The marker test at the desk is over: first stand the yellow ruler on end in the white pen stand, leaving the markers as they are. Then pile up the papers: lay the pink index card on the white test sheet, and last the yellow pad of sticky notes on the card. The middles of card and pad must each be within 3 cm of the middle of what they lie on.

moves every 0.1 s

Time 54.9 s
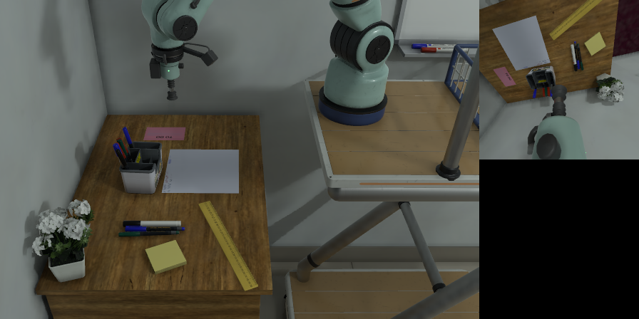C536 R464635495500600500500500400040e533523510

R501499500
R506505494
R513513486
R519522478
R523528472500501500500
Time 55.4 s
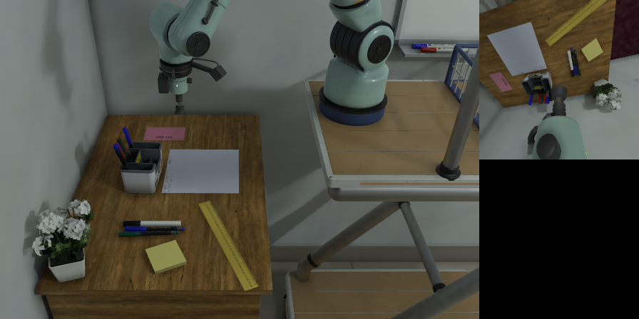C536 R470643488500600500500500400040e532524507

R525532470
R526534470
R526535470500501501500
R525535471
R524536472499501500500
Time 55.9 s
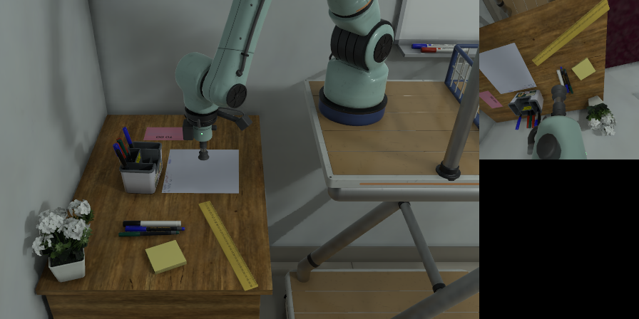C536 R484662471500600501498501400040e529531491

R523537473
R522538474500501500500
R521540475
R520541477
R519543479499501500500
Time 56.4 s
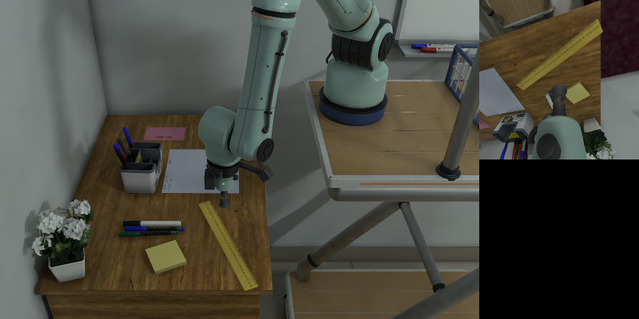C536 R495685458500600501497501400040e527546471

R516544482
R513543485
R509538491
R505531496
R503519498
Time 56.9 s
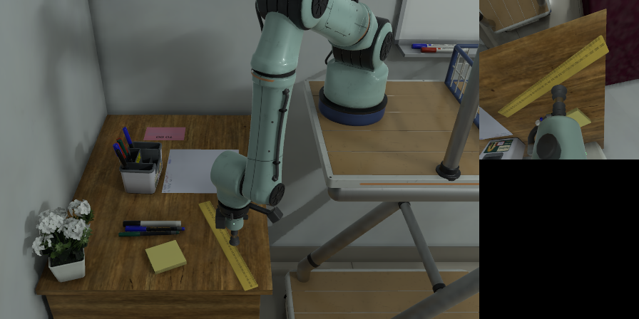C536 R500706452500600500496500400040e524564456

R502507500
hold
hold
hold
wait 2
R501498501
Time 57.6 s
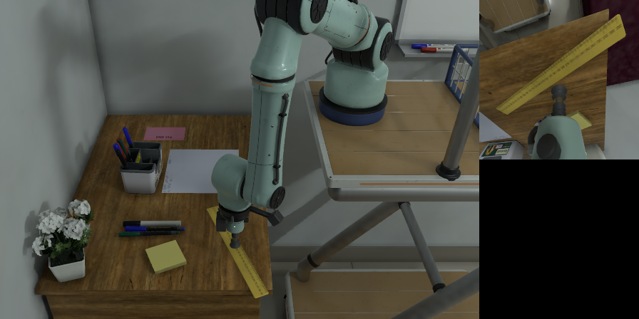C536 R500707452500600500496500400040e524566456

hold
hold
R502499499
R507502493
R513505488
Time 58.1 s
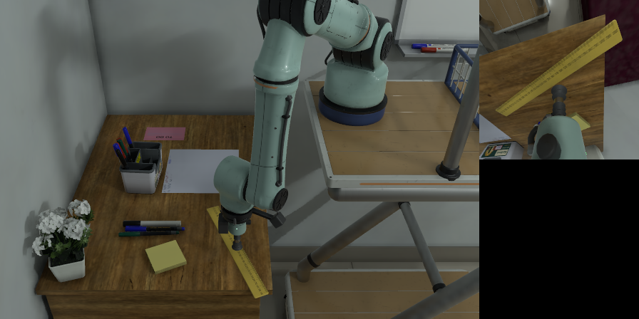C536 R502707450500600500496500400040e525567455

R513508488500501501500
R510509491
R506505495
hold
hold
hold
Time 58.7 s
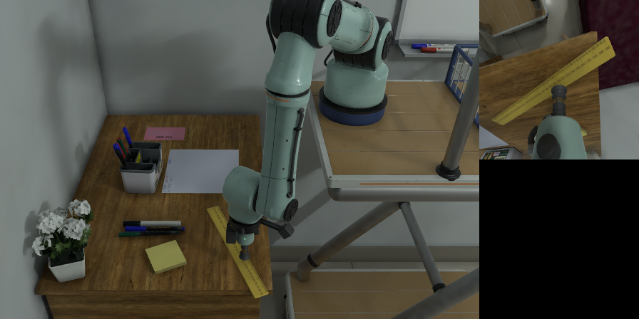C536 R505710446499600500495500400040e529570450

R501506500500500500460
R501512500
R501512501
R501509501
R501507501
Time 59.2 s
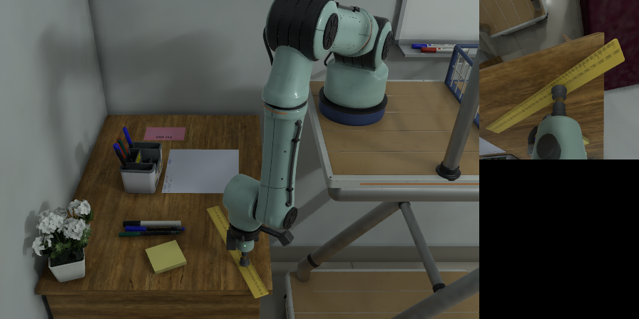C536 R505716446500600500495500400000e528575448

R501506501
hold
R500501500
hold
hold
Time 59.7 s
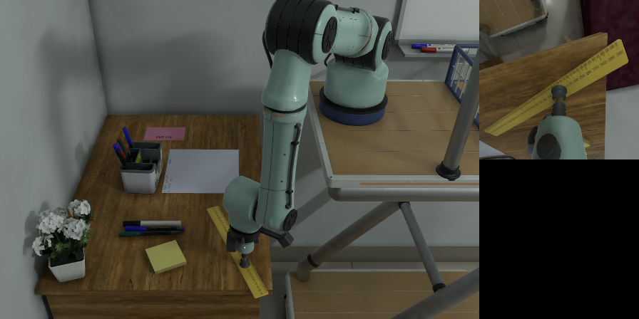C536 R505717446500600500495500400000e527576448

R497485502
R493470504499502501500
R487462508497506504500
R482462510495510508500
R482467511493512510500
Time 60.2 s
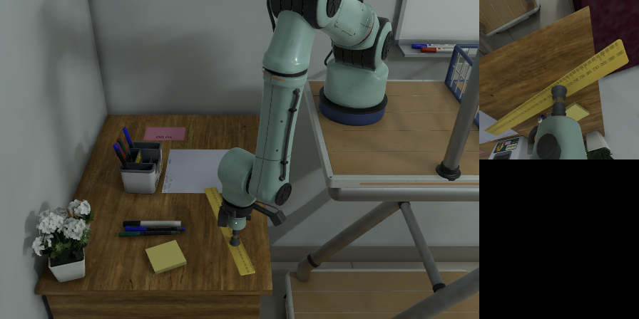C536 R499701450491599494485493401000e529563454

R483473511492513511500
R483476511492513511500
R483477512492513510500
R483478513491514510500
R482478514491514511500e502487510
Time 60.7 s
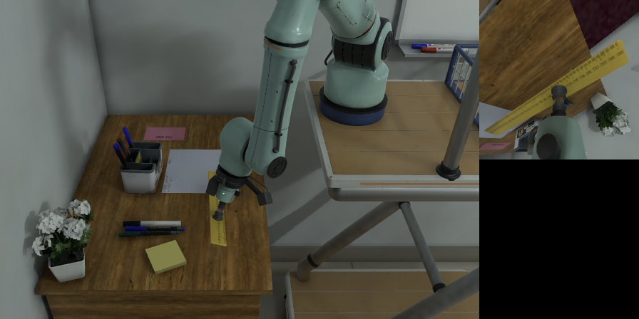C536 R489688456469594483464472411000e531553461

R482477515491513511500e501487511
R482477515490512510500e497487514
R481477516490513510500
R481477517490513510500
R481478518489512510500
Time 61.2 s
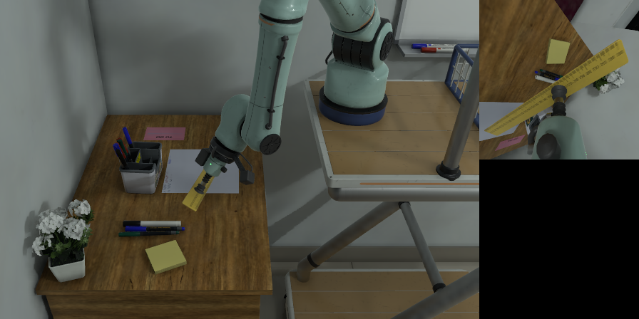C536 R478676465448582477452449429000e530546469

R480477518489512510500
R481477519489512509500
R481477520489512509500
R481478520489512510500
R481478520489512510500
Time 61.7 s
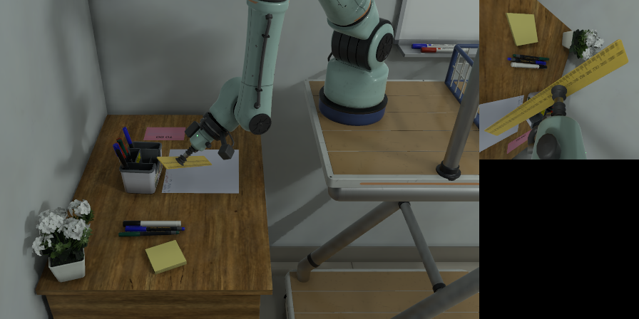C536 R467663476429566475449427454000e524541479

R482478521488512509500
R482478522488512510500
R482479521489512510500e494498510
R483479521488511510500e494498509
R484479522488511510500
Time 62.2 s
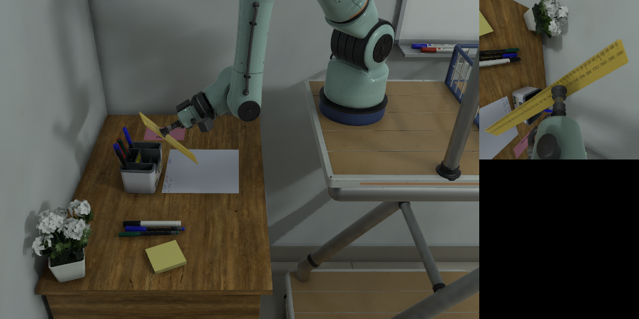C536 R457652488414546480456412483000e521539487

R484480523488511510500
R484481522488511510500
R485481522488511510500
R486482522488510511500
R487483522488510511500
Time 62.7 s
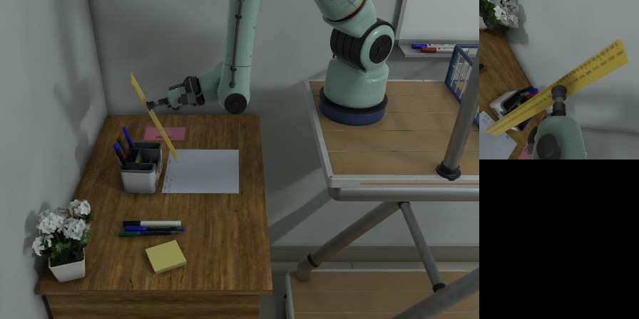C536 R449642500404525490474404512000e516538494

R487484522487510511500
R487484523487509511500
R487484525488509511500
R487484527488509511500
R485486534490507509500e490504514
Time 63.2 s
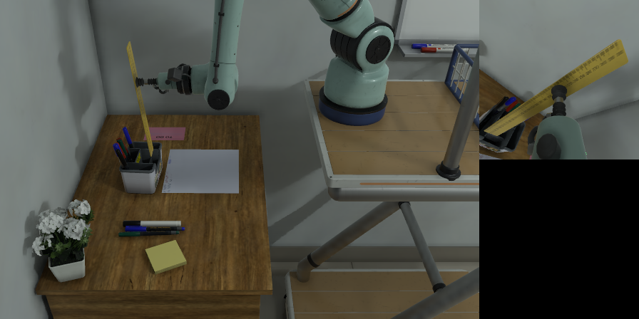C536 R441633514400505503497407538000e510540501

R484490539493505507500e488504516
R489502531496502504500e484510512
R494513519
R498512508
hold
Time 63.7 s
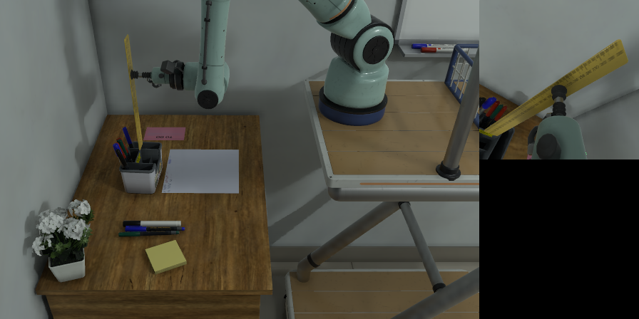C536 R436636526400500506502409542000e503546506

hold
R501499500
R501501500
R499509500
R498519500
R498526500
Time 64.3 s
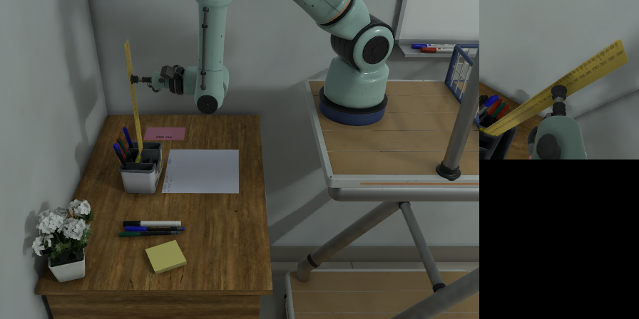C536 R436640526400500506502409542000e499550505

R498530500
R499532501
R499532500e481532494
R499529500
R499524500
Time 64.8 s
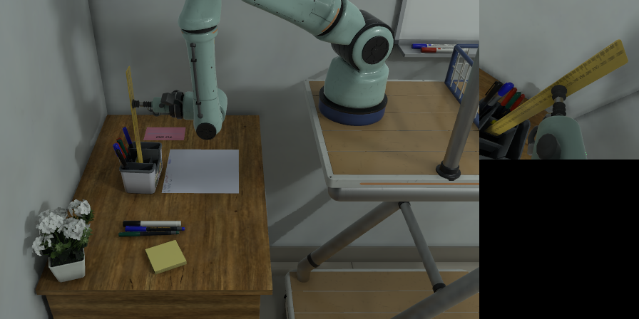C536 R435658526400500506502409542000e488566503

R500516500
R501509500
R501503500500500499500
hold
hold
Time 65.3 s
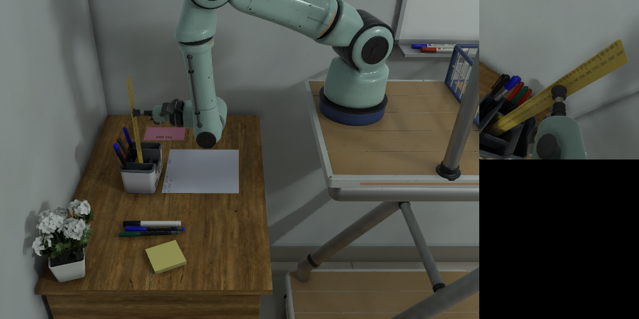C536 R435663526400501506501409542000e486571503

hold
R501500500
R501501500
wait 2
R500501500500500500530
hold
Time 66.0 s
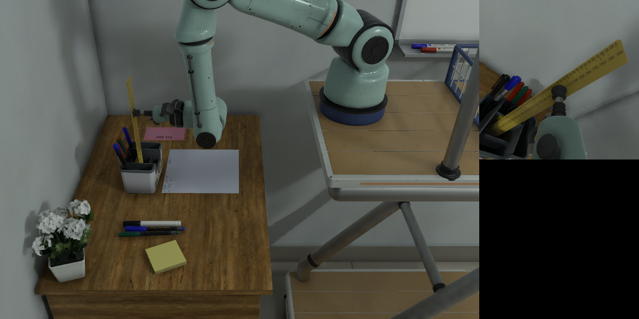C536 R434663526400501506502409542000e485571503

hold
hold
hold
hold
hold
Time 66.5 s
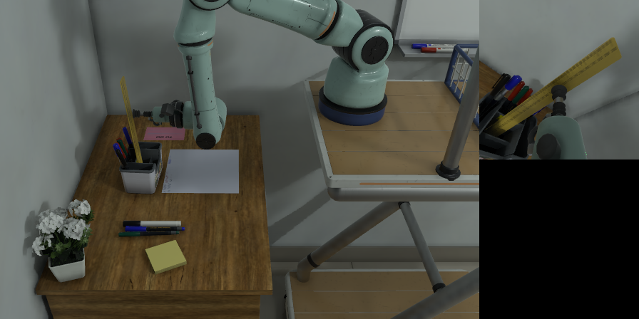C536 R434663526400501506502409542040e485572503

hold
hold
hold
R502498500
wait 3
R507499499
R513499500
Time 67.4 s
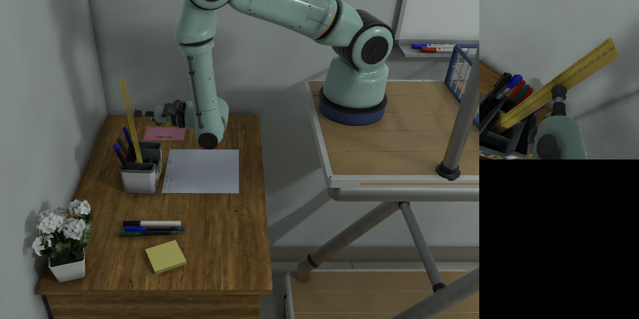C536 R436663525400501506502409542040e485571503

R517501507500501498500
R518503514500501496500
R513505520501502491500e501493507
R508507525501504486500e505485510
R505508526501504483500e507481513
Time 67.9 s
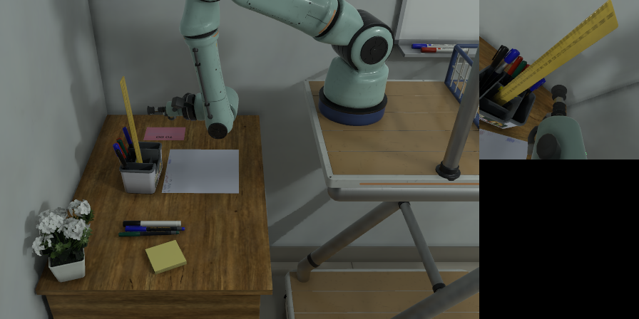C536 R443666535402518510488410541040e486568506

R503509525501503481500e508480513
R502509525501503481500
R502509525501502481500
R501510524502501481500
R501511524502501481500
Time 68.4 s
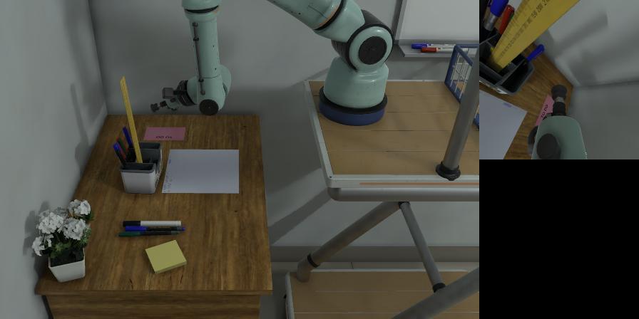C536 R443673549415550515459418540040e490559514

R501511523501501481500
R501511524500500481500
R501512523500499481500
R501513523500499481500e500498513
R500514522500499481500
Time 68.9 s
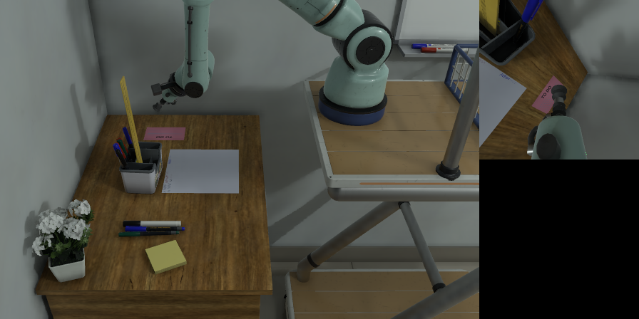C536 R443680562437577515432437539040e491555522

R501514522499498481500
R501515521498497482500
R501515521498497482500
R501516521498498481500
R502516520497498482500
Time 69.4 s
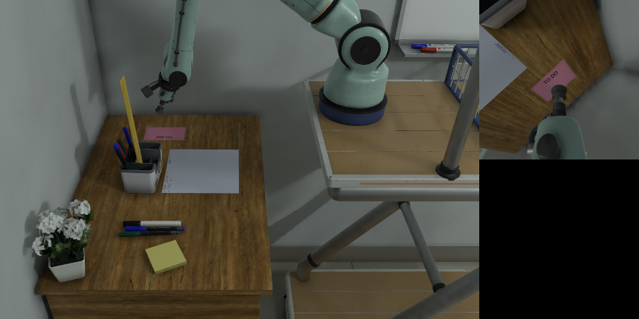C536 R443689574467594510413466536040e489558537

R502517519496497482500
R501519518495497482500
R501520518495498483500
R502523517495498485500
R502524513496499490500
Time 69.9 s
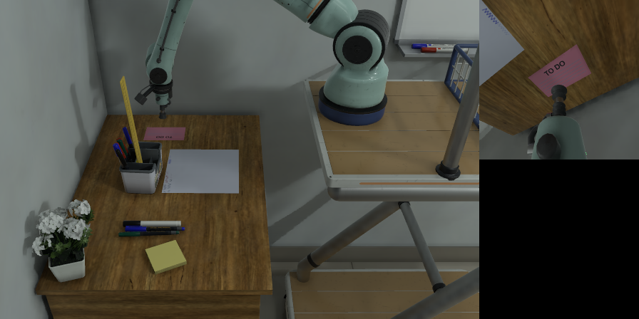C536 R443702584497600501406497534040e488568562

R502523508498500495500
R501514503
R501504501
R501499500
hold
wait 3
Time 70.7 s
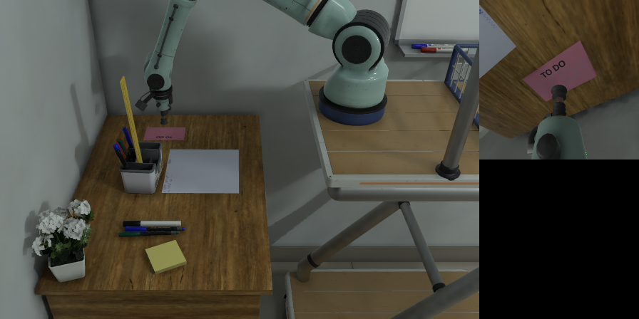C536 R443707585500600500406500534040e486575566

R500499498
hold
hold
hold
R501509500500500500460e498508504
R502519500
